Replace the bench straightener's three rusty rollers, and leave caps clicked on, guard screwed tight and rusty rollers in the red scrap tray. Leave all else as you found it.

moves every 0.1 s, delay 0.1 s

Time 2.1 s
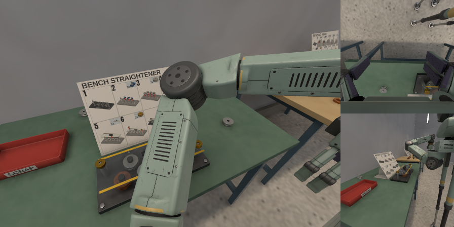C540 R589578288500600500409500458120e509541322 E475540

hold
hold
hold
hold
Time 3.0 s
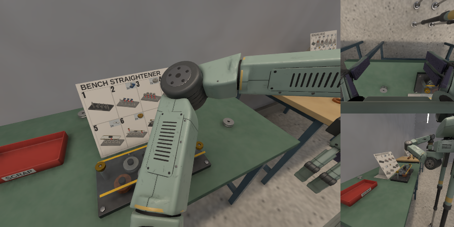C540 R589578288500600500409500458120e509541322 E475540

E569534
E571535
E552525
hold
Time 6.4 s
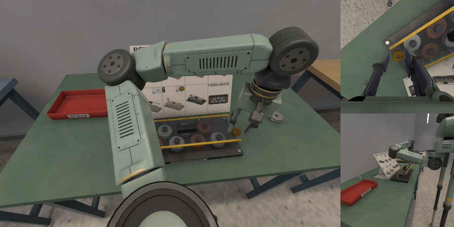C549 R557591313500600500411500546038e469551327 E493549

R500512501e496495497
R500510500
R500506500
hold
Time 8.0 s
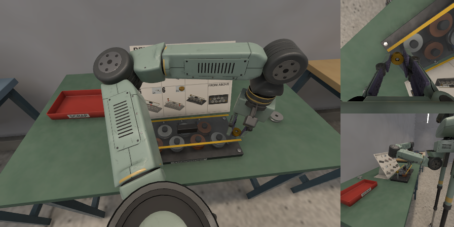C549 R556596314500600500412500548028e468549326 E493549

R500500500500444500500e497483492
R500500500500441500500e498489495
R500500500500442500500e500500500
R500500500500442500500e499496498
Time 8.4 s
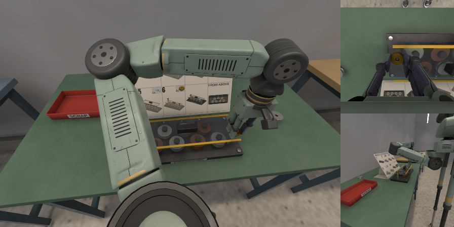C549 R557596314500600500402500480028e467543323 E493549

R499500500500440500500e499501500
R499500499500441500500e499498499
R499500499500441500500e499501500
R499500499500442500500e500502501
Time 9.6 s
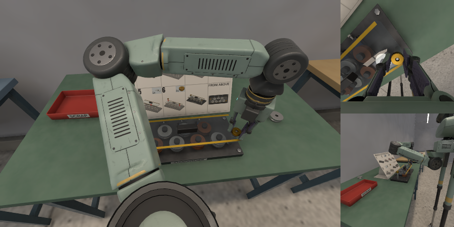C549 R557596315500600501594500465028e467543323 E493549

R500500498499441500500e501502501
R500500498499441500500e501500500
R500500498499442500500e501502501
R500500498500445500500e500493497
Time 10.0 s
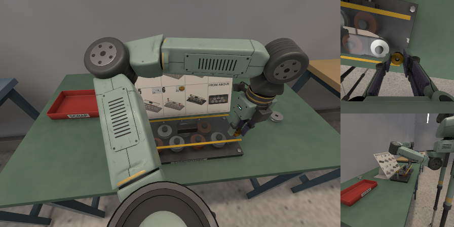C549 R556596314500600501593500537028e467542323 E493549

R501500498500464500500
hold
hold
hold
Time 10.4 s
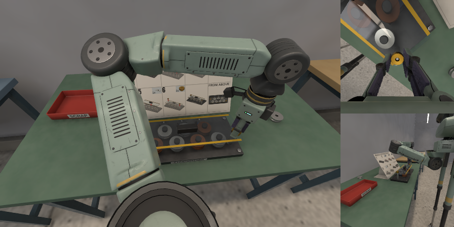C549 R556596314499600501562500578028e467540322 E493549

R500500500500500500500
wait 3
R501500499500501500510
R501500498499505499500
R501500498499524500500
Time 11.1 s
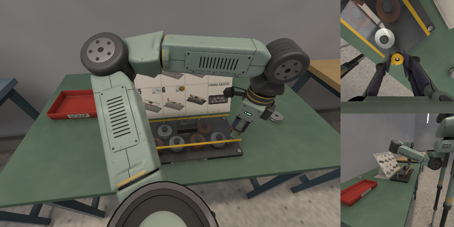C549 R556596314499600501562500578030e467540322 E493549

R500500499500545500500
R500500500500556500500e505529513
R500500500500560500500
R500501501500559500500e504517507
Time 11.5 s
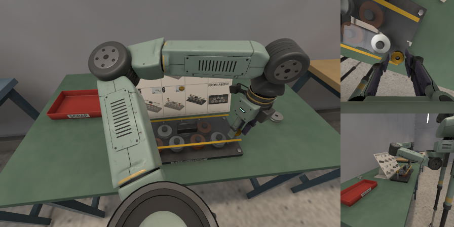C549 R557596314500600500593500537038e468547325 E493549

R500501500500560500500e502505502
R500500500500560500500e499495498
R500500500500559500500
R500500500500559500500e500500500
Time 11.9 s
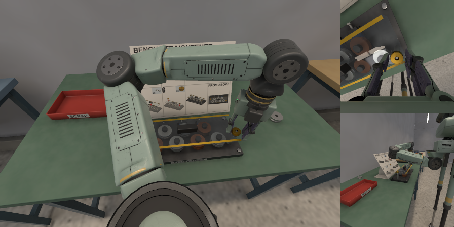C549 R557596314500600500589500455038e468551327 E493549

R500500500500558500500
R499500500501558500500e499498499
R500500500500559500500e500500500
R500500500500560500500e499495498
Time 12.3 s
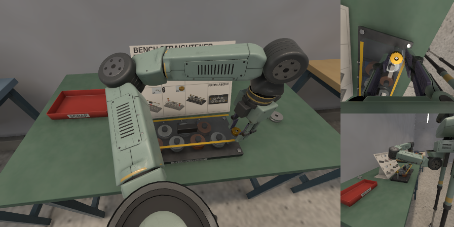C549 R557596314500600500528500404038e469553327 E493549

R500500500500559500500e501501500
R500500500500559500500e500500500
R500500500500558500500e500497499
R500500500500559500500e500497499
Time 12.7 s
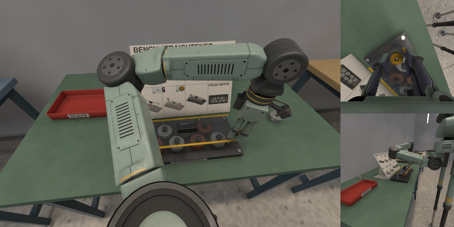C549 R556596314500600500447500415038e469552327 E493549

R500500500500560500500e500500500
R500500500500560500500e501503501
R500500500500559500500e501500500
R500500500500559500500e501500500
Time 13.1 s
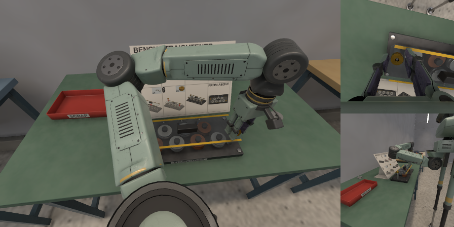C549 R557596314500600500402500482038e469552327 E493549

R500500500500559500500e500497499
R500500500500560500500e501502501
R500500500500559500500e500499500
R500500500500558500500e502505502
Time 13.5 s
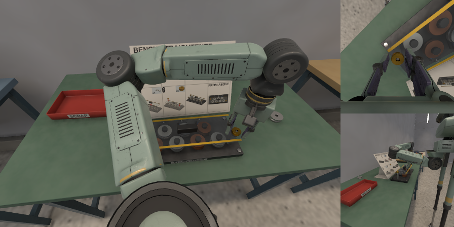C549 R556596314500600500421500561038e469552327 E493549

R500500500500554500480
R500500500500536500500
R500500500500510500500
R500500500500478500500
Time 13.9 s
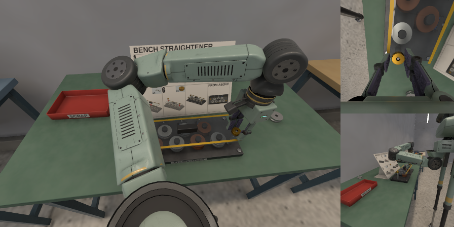C549 R556596314500600500480500598031e470556328 E493549

R501500499500455500500
R501500499500443500500e494471489
R500500499500440500500
R500500499500441500500
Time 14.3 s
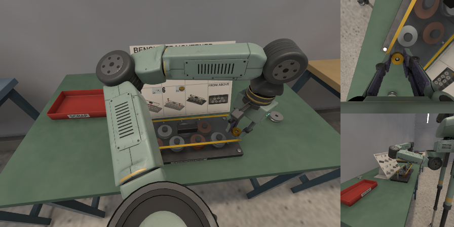C549 R557596314500600500428500570028e467547325 E493549

R500500499500440500500e498487494
R500500499500440500500e500494497
R500500499500441500500e501500500
R500500499500442500500e500502501
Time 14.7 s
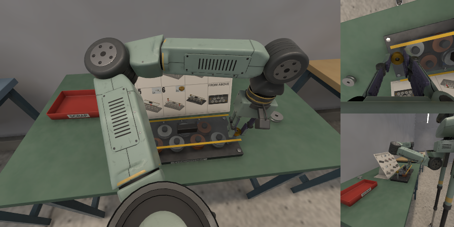C549 R557596314500600500400500503028e467543323 E493549

R500500499500440500500e500500500
R500499499500441500500e500502501
R500499499500441500500e499500500
R500499498500441500500e499501501
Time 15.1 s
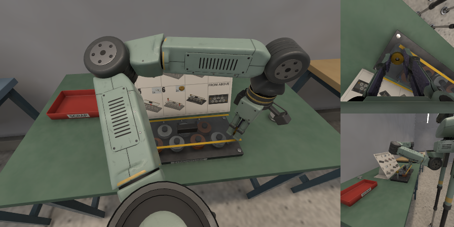C549 R557596314500600500438500421028e467543323 E493549

R500499498500441499500e499502501
R499499498500441499500e499501500
R499499498500441500500e499502501
R500499498500441500500e500500500
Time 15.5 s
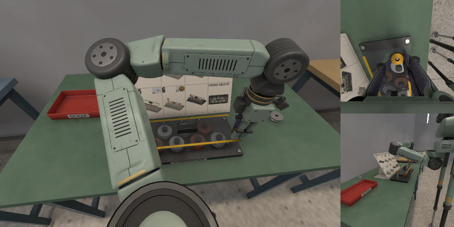C549 R557596314500600500506500400028e467543323 E493549

R500499498500442500500e500500500
R500499498500441500500e500496498
R500499498500441500500e500497499
R500499498500442500500e500500500
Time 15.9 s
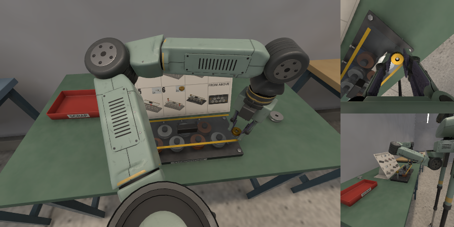C549 R557596314500600500579500438028e467543323 E493549

R500499498500442500500e500499500
R500499498500440500500e501502501
R500499498500442500500e500500500
R500499498500441500500e501501501
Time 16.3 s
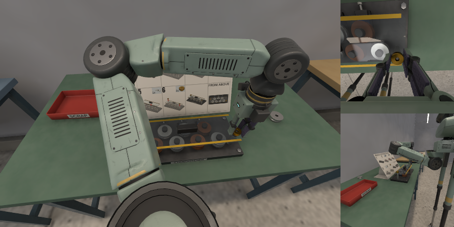C549 R556596314500600500599500516028e467542323 E493549

R501499498500445500500
R501499498500465500500
R501499498500485500500
hold
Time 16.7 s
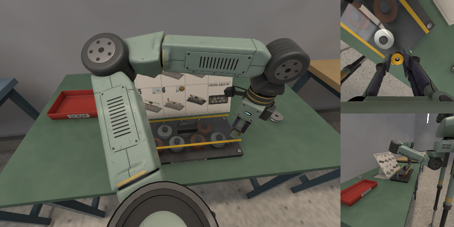C549 R556596314499600500564500577028e467540322 E493549

hold
R500500500500500500500
hold
hold
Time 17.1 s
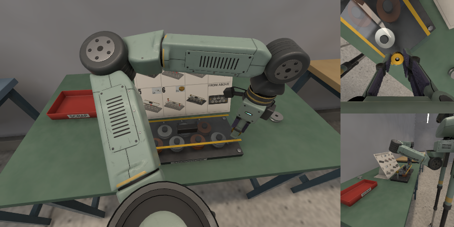C549 R556596314499600500561500579028e467539322 E493549

hold
R501499499500502500510
R501499498500506499500
R501499498500525499500
R499500500500545500500
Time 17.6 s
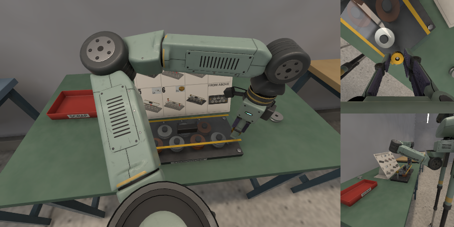C549 R557596314500600500564500577035e467540322 E493549

R500501501500557501500e505529514
R500500500500559500500
R500500500500559500500e504517507
R500500500500559501500e502509504
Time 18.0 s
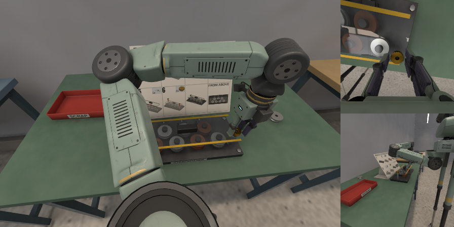C549 R557596314500600500599500516038e468550326 E493549

R500500500500560501500e502501501
R500500500500560500500e501503501
R500500500500559500500e499500500
R500500500500559500500e500502501
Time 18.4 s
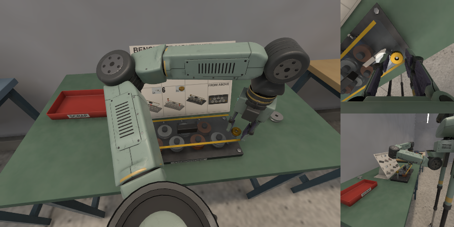C549 R556596314500600500578500438038e469552327 E493549

R500500500500559500500e499495498
R500500500500560500500
R500500500500559500500e500500500
R500500500500560500500e500500500
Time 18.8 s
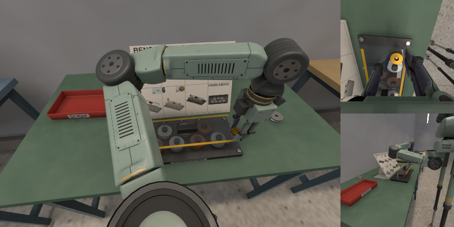C549 R556596314500600500507500400038e469552327 E493549

R500500500500559500500e498495498
R500500500500559500500e500501500
R500500500500559500500e500500500
R500500500500560500500e500498499
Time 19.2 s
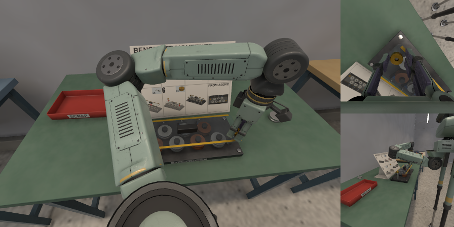C549 R557596314500600500431500428038e469552327 E493549

R500500500500559500500e500500500
R500500500500558500500e501500500
R500500500500560500500e501502501
R500500500500558501500e501501501
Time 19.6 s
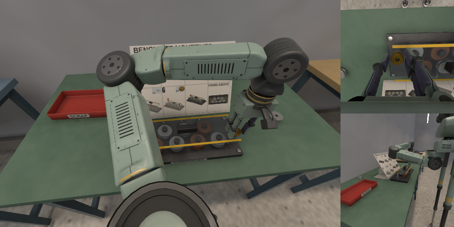C549 R557596314500600500400500503038e469552327 E493549

R500500500500558500500e501502501
R500500500500559500500e499495498
R500500500500558500500e500502501
R500500500500556500480
